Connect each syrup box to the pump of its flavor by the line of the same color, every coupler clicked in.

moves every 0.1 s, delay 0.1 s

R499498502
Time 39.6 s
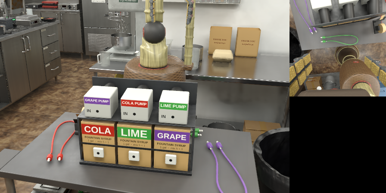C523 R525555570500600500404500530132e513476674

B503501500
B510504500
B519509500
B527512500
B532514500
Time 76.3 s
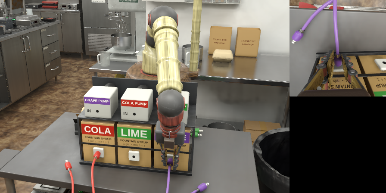C523 R521660480505595532401500516020e516549553

hold
R499499499499500500510
R499498501499500500508
R500498501499500500500
R499496501
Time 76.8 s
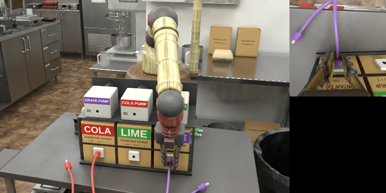C523 R521660480505594533401500516020e516550553

R499485497
R500474493499503500500
R506475489498512500500
R513484488498523501500
R519496484497529501500
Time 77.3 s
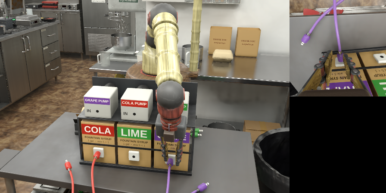C523 R523652476509595530404500528028e516547554

R524506479497532501500
R526513475497533502500
R526516473497532502500
R521514477497527502500
R514512483498521501500
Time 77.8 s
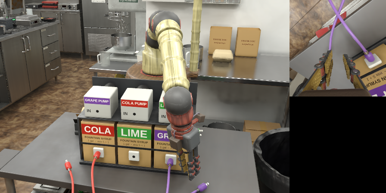C523 R536658463519597517436499577028e519553551

R507506492498512500500
R502501499
hold
hold
R506508507501498498500
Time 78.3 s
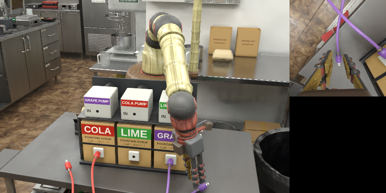C523 R539660459521597512448500585028e520557550

R512518511502497497500
R511522511502498497500
R507519508501499498500
R503516505
R501512504
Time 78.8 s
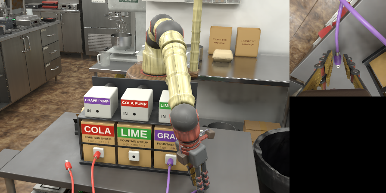C523 R544671462524596516445500583028e521562549

R500506503
hold
hold
R499502503501500500472
hold
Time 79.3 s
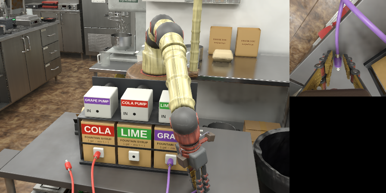C523 R544672462524596515445501584028e522563549

hold
hold
hold
R499502503
hold
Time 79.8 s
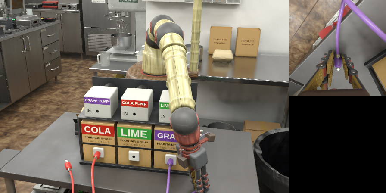C523 R544672462524596515445501583021e522564549

hold
hold
hold
hold
hold
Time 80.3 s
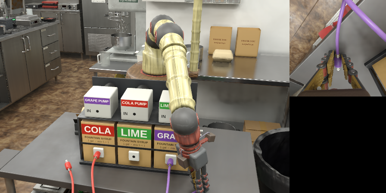C523 R544673462525596515445501583020e522564549

R498488504
R496475505
R486466505500498500500
R473467508500496500500
R463468509500493499500
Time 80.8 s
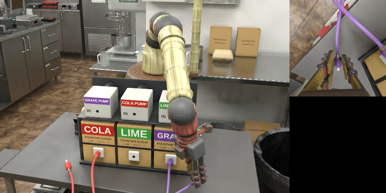C523 R540663464524596516443500582020e520557550

R459469511500491500500
R458469512501490500500
R458468512501490501500
R457468512500490501500
R457468512500490501500
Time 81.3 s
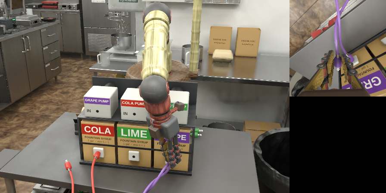C523 R518647469522596520430500572020e510546554

R456469513500490501500
R455471513500490500500
R454473513500489500500
R453476513500488501500
R453479513500488501500
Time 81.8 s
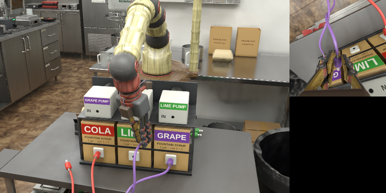C523 R494632475518596524417501556020e500537559

R452481513501488501500
R451483513500487501500
R451485513500486501500
R451485514500486501500
R452487514500487501500
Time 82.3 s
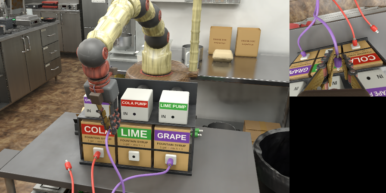C523 R467624481511596527406501534020e489535562

R461489511500488501500
R474492509500489501500
R487496505
hold
hold
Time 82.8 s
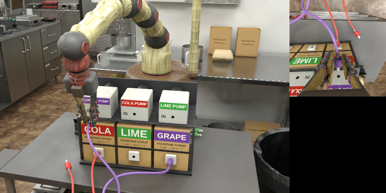C523 R452620485506596529402500517020e483535563

R500498502
hold
hold
hold
R501497509496500501500
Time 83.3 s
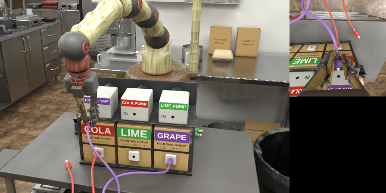C523 R452620485505596529402500518020e483535563

R503496517493500502500
R503494520493500502500
R503495519494500501500
R501498513
R500499509
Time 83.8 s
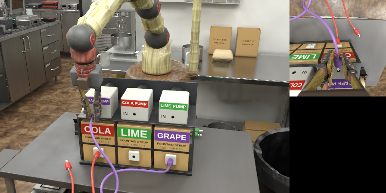C523 R454619493503598519401500517020e485521573

R500500508501500500500
R501499509501500500500
R501498510501500500500
R501498512502500500500
R501498514
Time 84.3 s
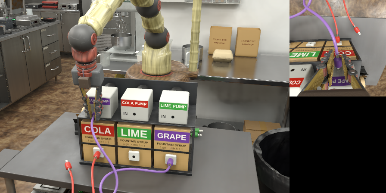C523 R454620495503598520401500517020e486517576

R500497514503501499500
R501498516505501499500
R501498518506500499500
R501499520506500499500
R501499522507500499500
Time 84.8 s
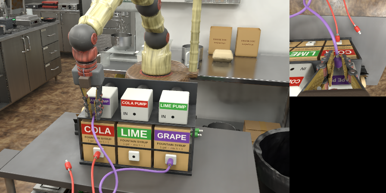C523 R455620496504598519401500517020e487515578

R502500521
R502500519
R502500518
R501500519
hold
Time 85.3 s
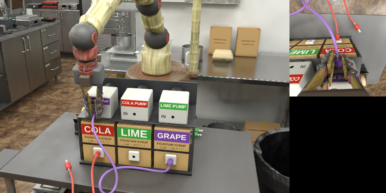C523 R455619497503598520402500517020e487513580

R501500518
R501500513505500499500
R500500507502500500500
R499500502501499500500
R499500499500499500500
